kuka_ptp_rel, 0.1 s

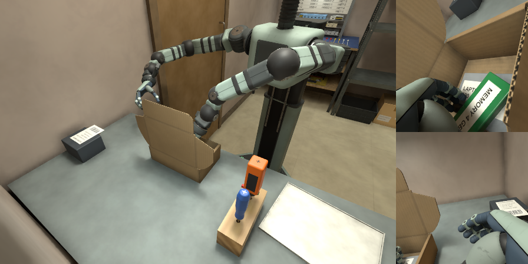R joints 56 66 123 84 32 -21 -45, 588 -269 966, 6 86 -50, 100 -7 0, 60, tips 12 3 105, 18 75 106, 4 75 105, -11 76 102. L joints 101 -2 48 77 36 15 -21, 586 -26 827, 1 -1 -100, -97 23 -1, 61, tips 13 -3 105, 18 -73 105, 3 -80 104, -11 -74 102. Torso joints 723. Base. Camera 927 461 1391, -51 -61 -61, -76 65 -2

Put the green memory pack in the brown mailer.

L: GRIP(59.7)
L: SET_middle({middle_x -0.1, middle_y 4.0, middle_z 1.3})
